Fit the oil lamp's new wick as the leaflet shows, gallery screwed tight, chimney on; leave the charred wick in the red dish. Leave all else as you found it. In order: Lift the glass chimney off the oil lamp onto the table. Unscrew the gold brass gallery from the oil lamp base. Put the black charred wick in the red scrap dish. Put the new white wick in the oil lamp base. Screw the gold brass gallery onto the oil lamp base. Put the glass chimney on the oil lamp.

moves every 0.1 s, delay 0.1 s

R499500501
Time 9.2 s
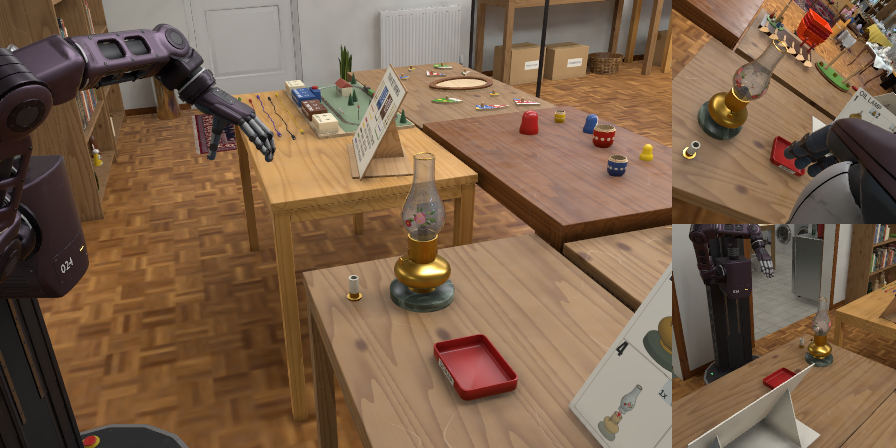C526 R458581491500600500600500496081t513490603i518589604m503590605r489590602l476588586e399538434

hold
Ri501500500r500491501l500498501
Rm501500500r500464495l502480506
Ri502500500m502500500r502447473l505455497
Rr502458456l506449473
Rr502481463l503469461
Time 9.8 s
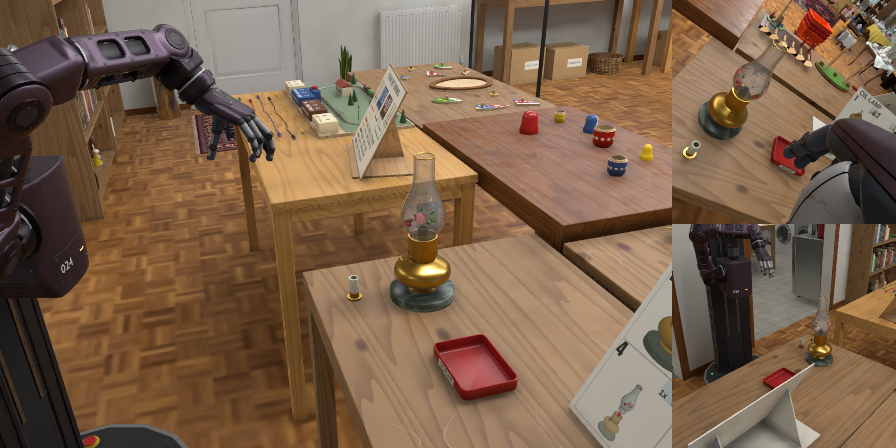C526 R458581491500600500600500496081t513490603i519589604m504590605r489552595l478564591e399538433

Rl502491469
Rl500500489
Rr500501496l501500496
R500500501r500500498
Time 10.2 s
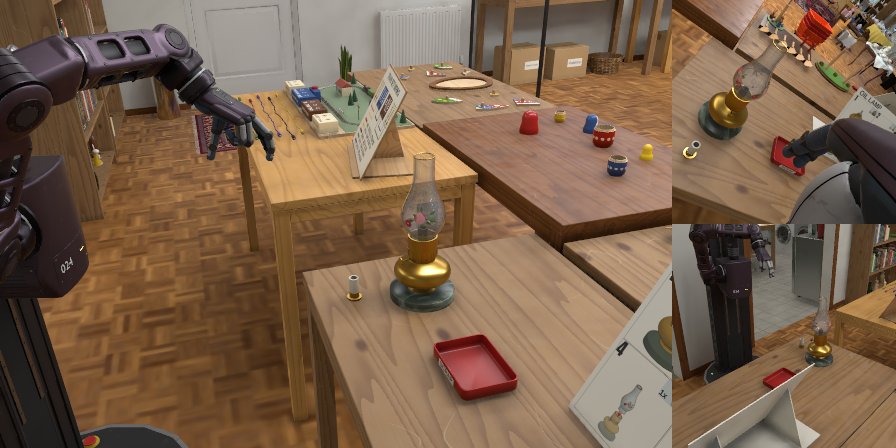C526 R458581491500600500600500496081t513489603i520589604m505590605r491533558l482532552e399538433

hold
Rr500500499
Re501496500
Re501493499
Re502492499
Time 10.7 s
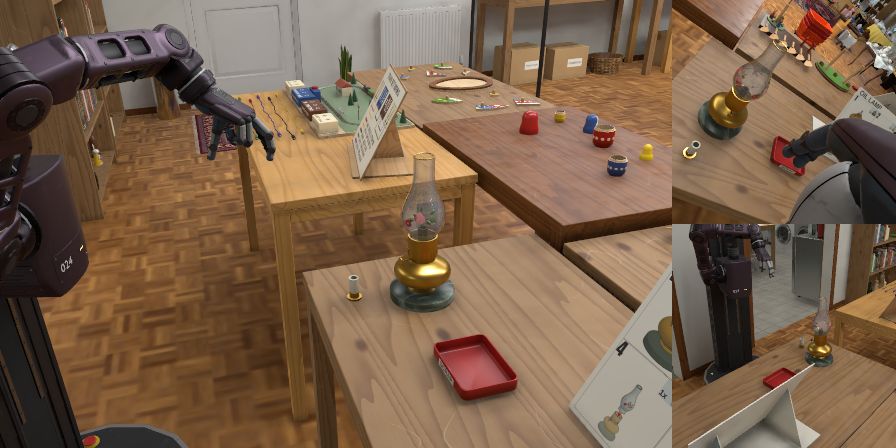C526 R458581491500600500600500496081t513489603i520589604m505590605r492533556l482532551e399538433

Re502492499
Re502492499
Re502490500
Re502489500
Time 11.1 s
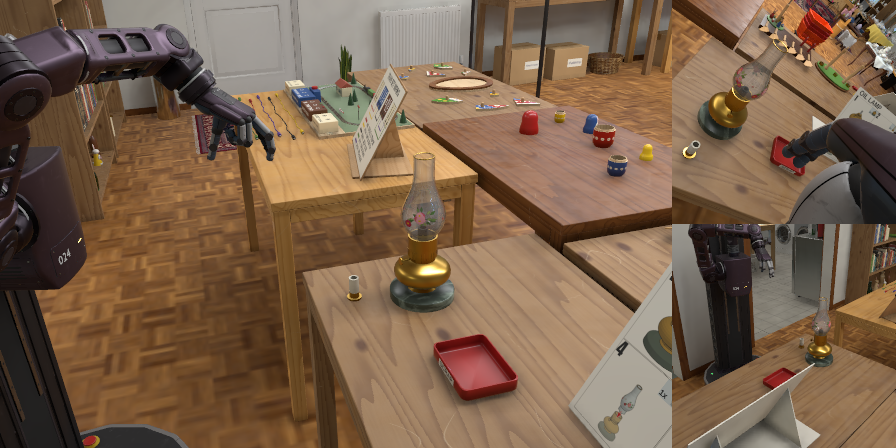C526 R458581491500600500600500496081t513489603i520589604m505590605r492533556l482532551e400535433

Re503488500
R500501501e504488500
Re504486500
Re504485500
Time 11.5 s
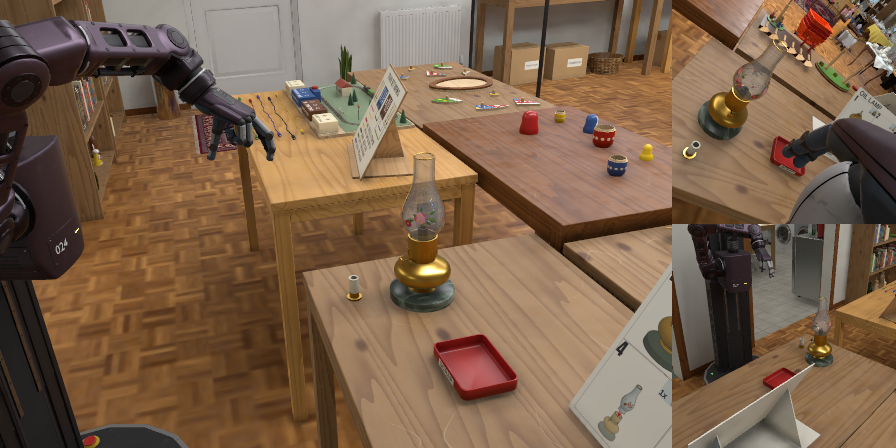C526 R459581491500600500600500496081t513489603i520589604m505590605r492533556l482532551e401530433

Re505484500
Re505484501
Re506483501
Re506482502
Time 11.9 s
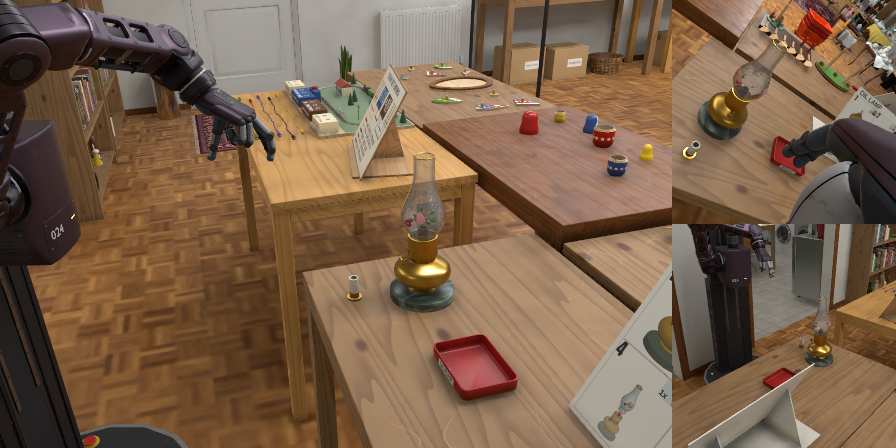C526 R459581491500600500600500496081t513489603i520589604m505590605r492533556l482532551e402524433

Re507481503
Re507481503
Re508482503
Re508482504
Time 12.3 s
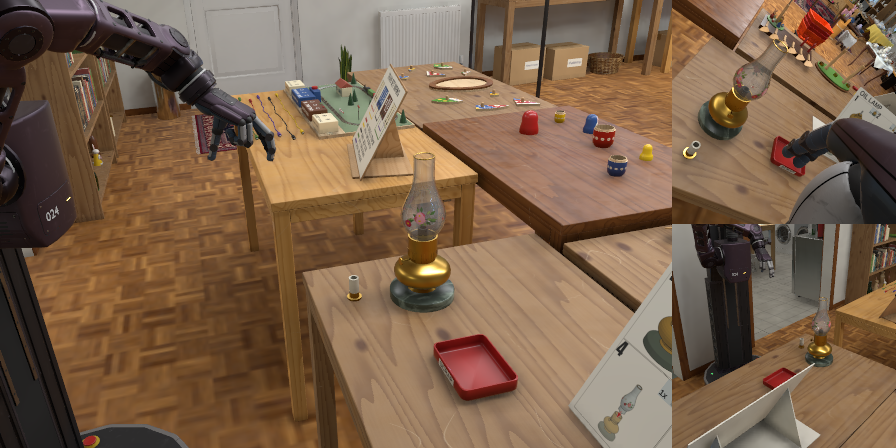C526 R459581491500600500600500496081t513489603i520589604m505590605r492533556l482532551e405517434

Re508482504
Re509483505
Re509483505
Re510483506
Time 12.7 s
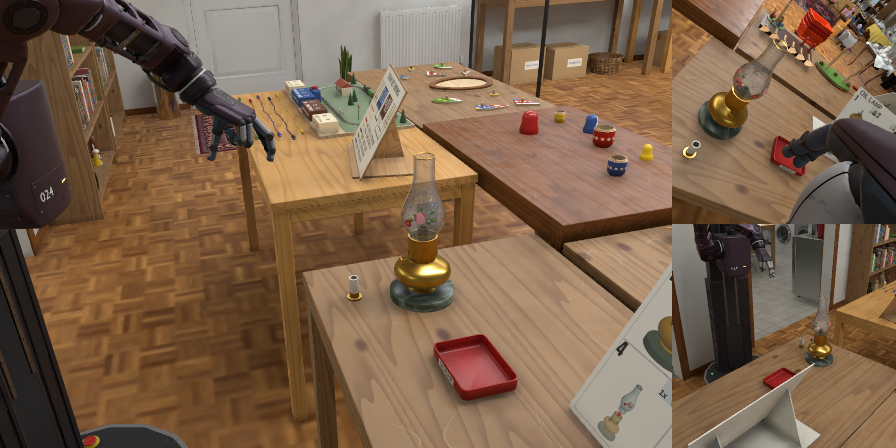C526 R459581491500600500600500496081t513489603i520589604m505590605r492533556l482532551e408510435

R499500501e510484506
Re510485506
Re510486506
Re511487505
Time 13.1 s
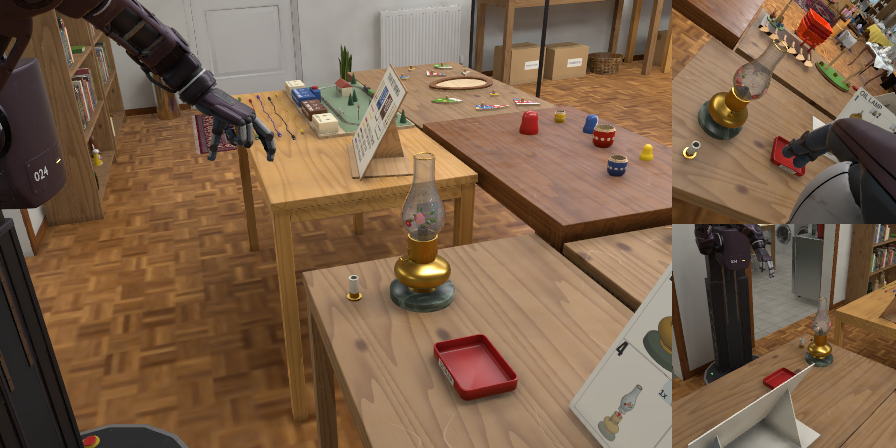C526 R459581491500600500600500496081t513489603i520589604m505590605r492533556l482532551e412503438

Re511487505
Re512488506
Re512488506
Re512489506
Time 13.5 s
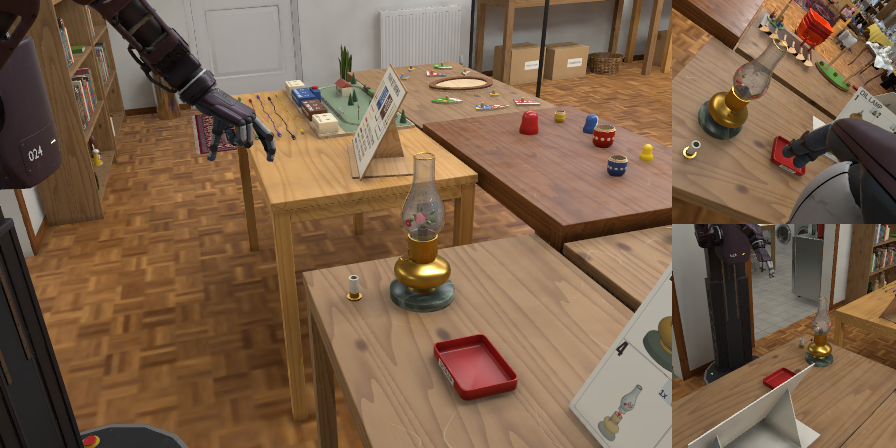C526 R459581491500600500600500496081t513489603i520589604m505590605r492533556l482532551e416498440

Re512490505
Re512491505
Re512491505
Re512492505
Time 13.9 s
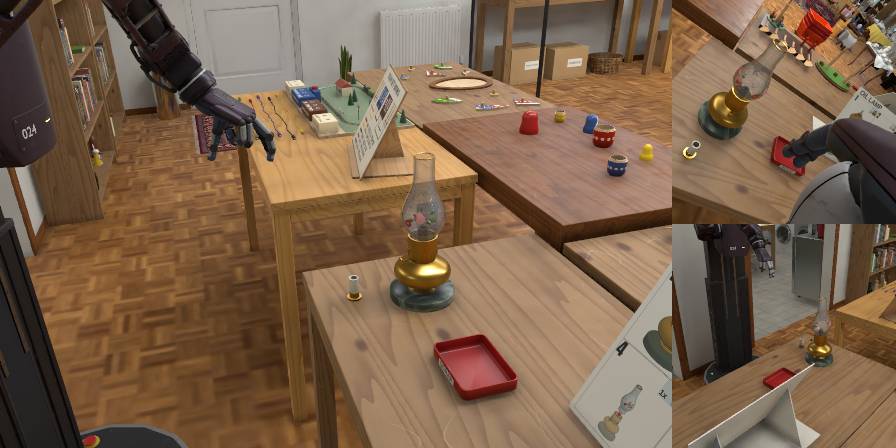C526 R459581491500600500600500497081t513489603i520589604m505590605r492533556l482532551e421493442

Re512493505
Re512494504
Re511494504
Re510495504
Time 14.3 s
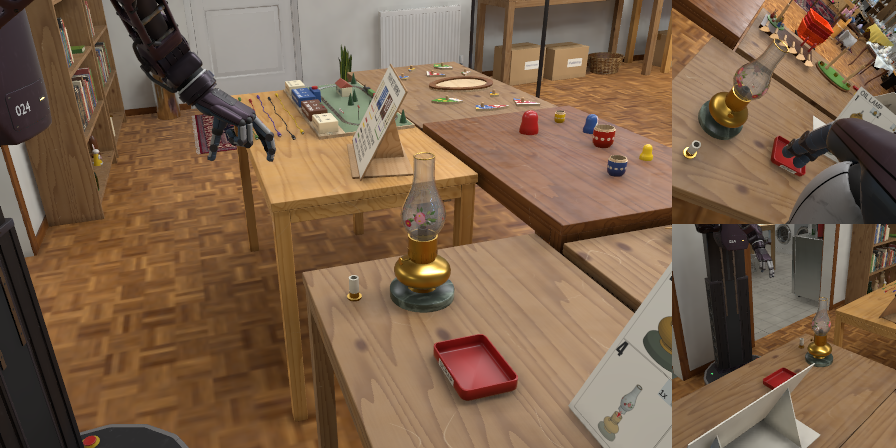C526 R458581491500600500600500497081t513489603i520589604m505590605r492533556l482532551e426490444

R499499501e509495504
Re508496503
Re507497503
Re506498503
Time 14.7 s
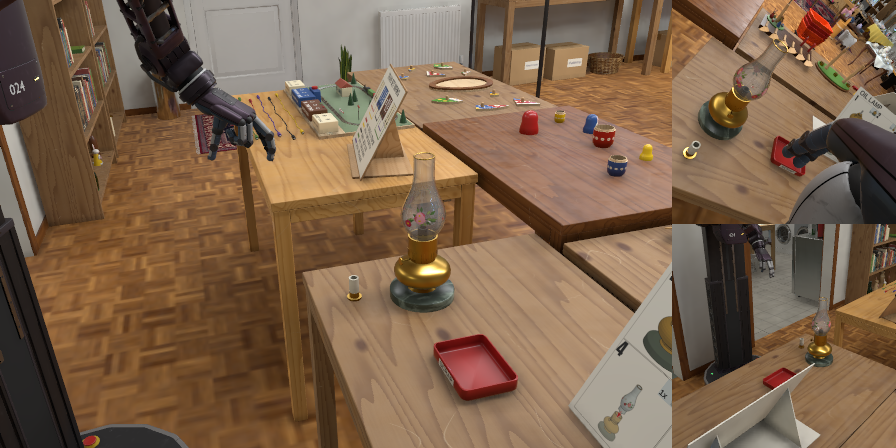C526 R459581491500600500600500497081t513489603i520589604m505590605r492533556l482532551e429488445

Re505498502
Re505498502
Re504498502
Re504498502
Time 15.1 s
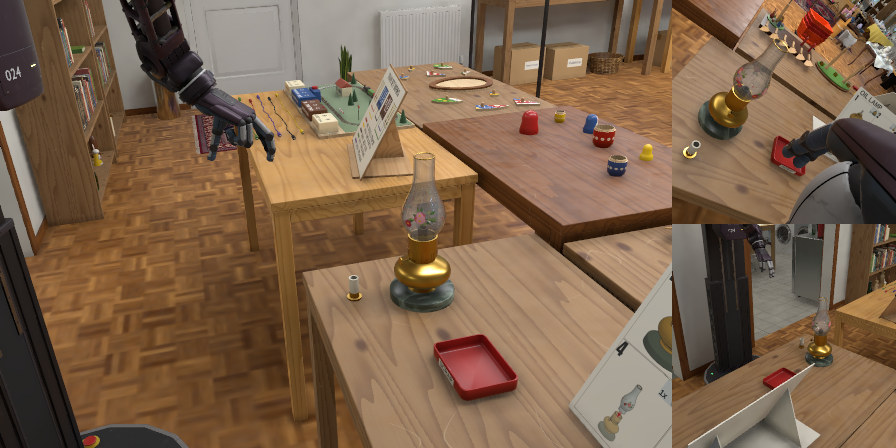C526 R459581491500600500600500497081t513489603i520589604m505590605r492533556l482532551e432488446

hold
Re502499501
R499499500
Re501498501
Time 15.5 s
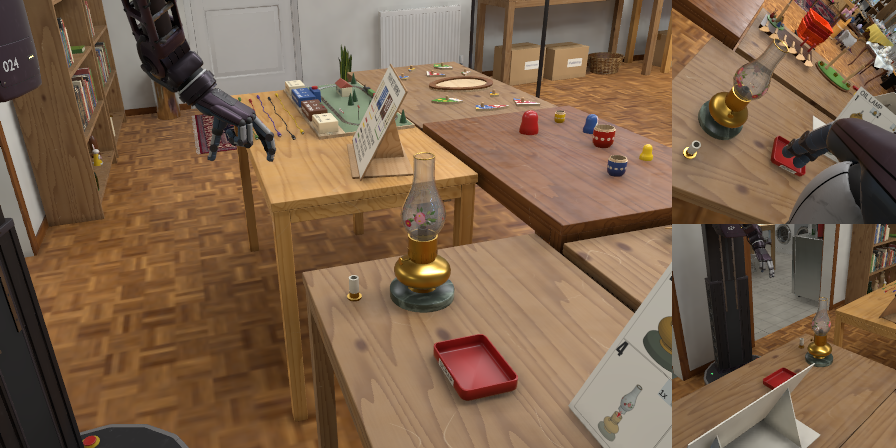C526 R459581491500600500600500497081t513489603i520589604m505590605r492533556l482532551e433487447

hold
hold
hold
hold
R496499498500508500500e502506497
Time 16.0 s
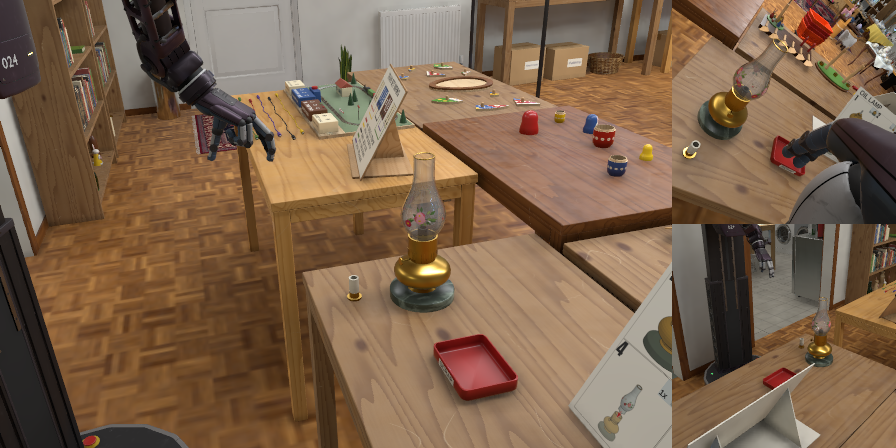C526 R459581491500600500600500497081t513489603i520589604m505590605r492533556l482532551e433487447

R493500494500517500500e504514493
R489501489499528500500e505517495
R487501485499536501500e505517500
R485501483499542501500e502502515
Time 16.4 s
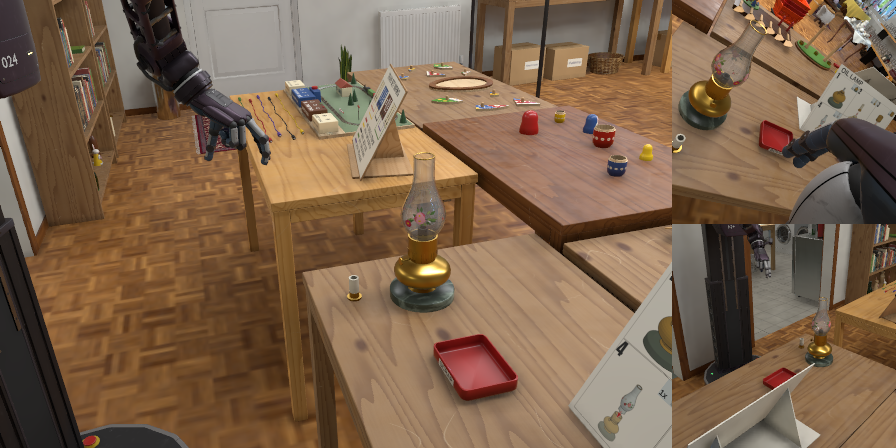C526 R457581489500600500597500476081t513489603i520589604m505590605r492533556l482532550e434491445

R484501481500546500500e499491524
R484501480499549499500e498489526
R485499479499549500500e497489520
R486499478499549500500e498493510
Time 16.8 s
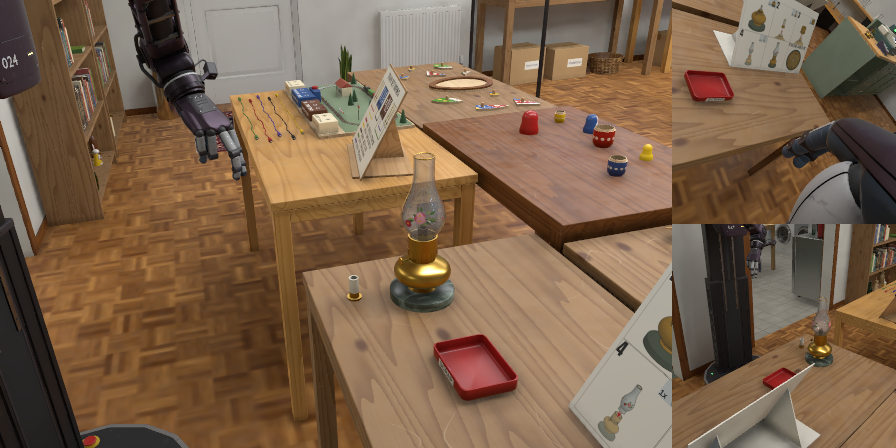C526 R451582481500600500566500425081t513489603i520589604m505590605r492533556l482532550e434490452

R487500476500549500500e500500496
R488500475500549500500e502507485
R490500474500548501500e501507478
R491499473499549501500
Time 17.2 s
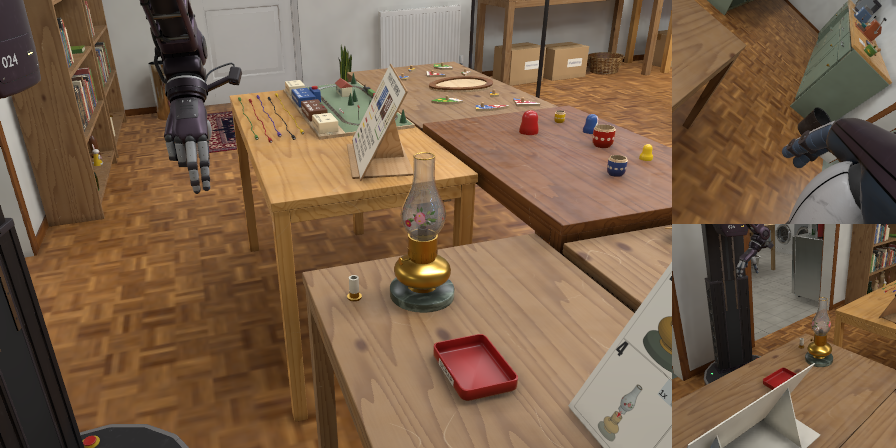C526 R446582471500600500506500400081t513489603i520589604m505590605r492533556l482532551e434490451

R491499473499548500500
R492499473499548500500
R494499472500548500500
R497498469500548500500
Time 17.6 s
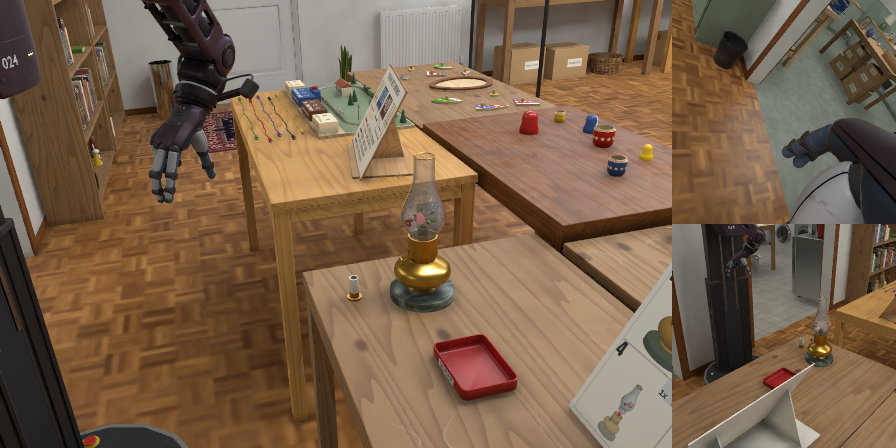C526 R443582460500600500442500418081t513489603i520589604m505590605r492533556l482532550e434492439

R499497467500547500500
R501497466500547500500
R502496465500547500500
R505496466500543500500
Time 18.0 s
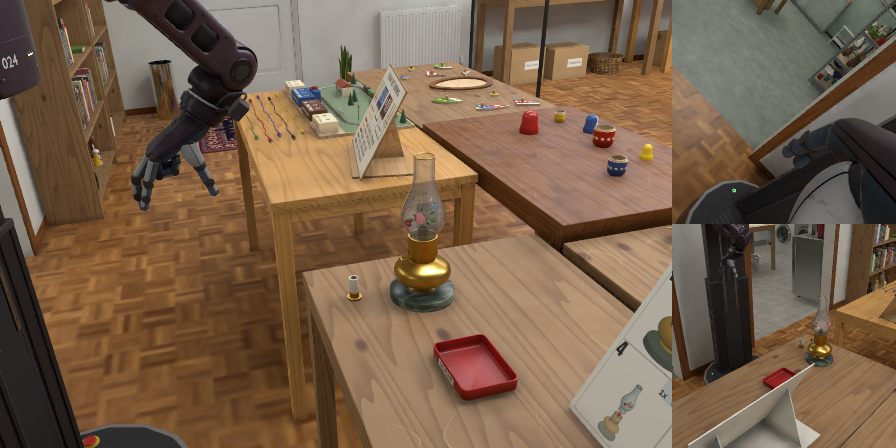C526 R442581449500600500407500464081t513489603i520589604m505590605r492533556l482532550e429495422

R506496469500537500500
R506497476500527500500
R505497483499519500500
R503498492499510500500
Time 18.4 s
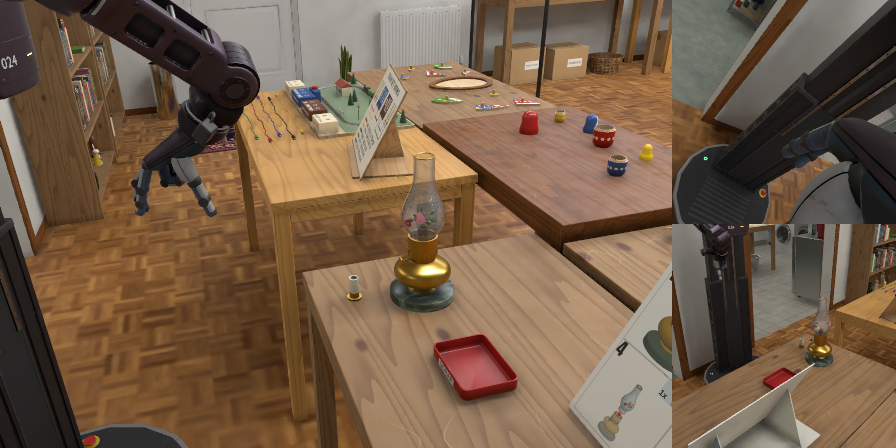C526 R445580434500600500403500523081t513489603i520589604m505590605r492533556l482532550e422497408

hold
hold
hold
R499499501
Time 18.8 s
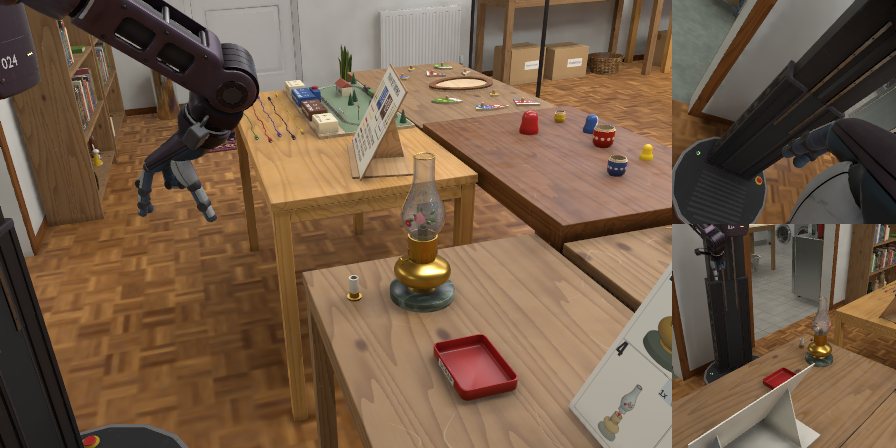C526 R446580432500600500405500532081t513489603i520589604m505590605r492533556l482532550e421497406

hold
R498498502
hold
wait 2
B501499502
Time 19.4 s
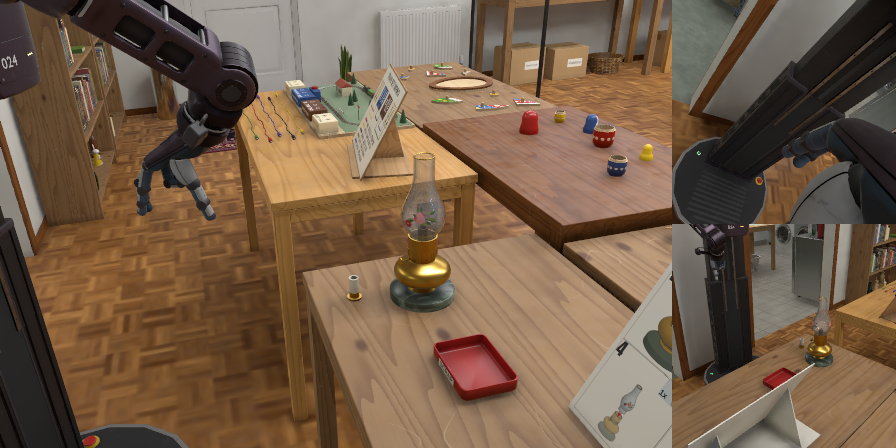C526 R446579432500600499405500532081t513489603i520589604m505590605r492533556l482532550e420497406

B503496508
B506491516
B510485526
B513480534
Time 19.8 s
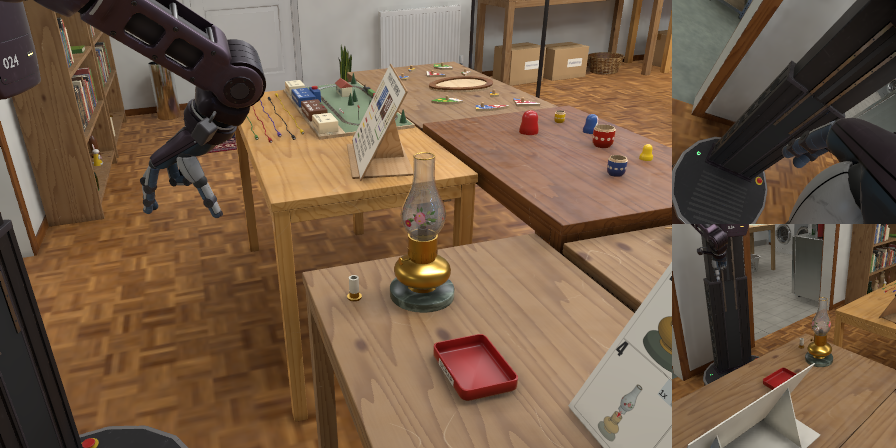C526 R449579433500600499404500529081t513489603i520589604m505590605r492533556l482532550e423497406

B517475543
B520472551
B523468558
B526464565
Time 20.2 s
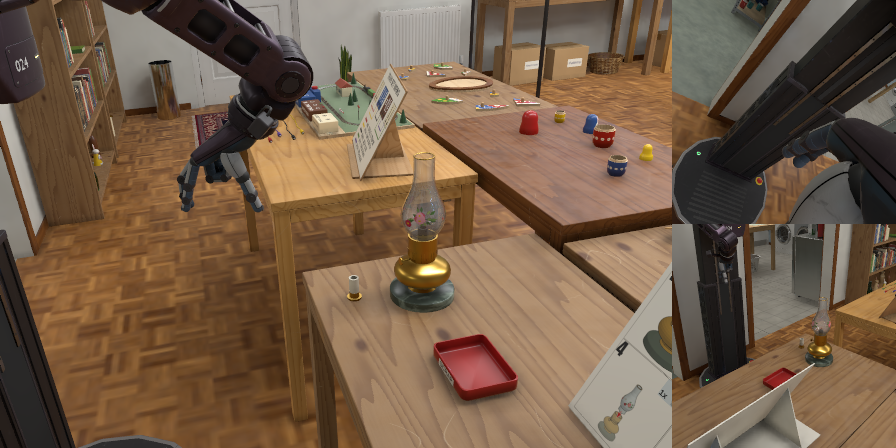C526 R463579436500600500401500516081t513489603i520589604m505590605r492533556l482532550e439497406

B528461571
B530459576
B532457579
B534455583
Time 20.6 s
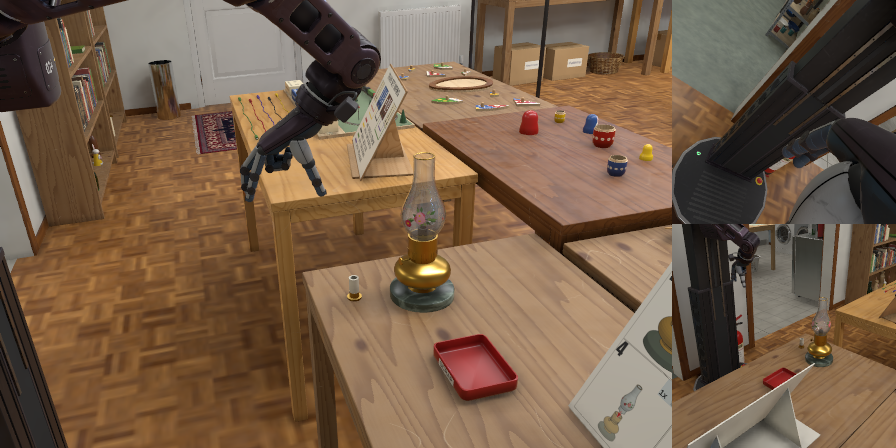C526 R484579445500600500400500495081t513489603i520589604m505590605r492533556l482532550e466497411

B535454585
B535453587
B535453587
B535453586
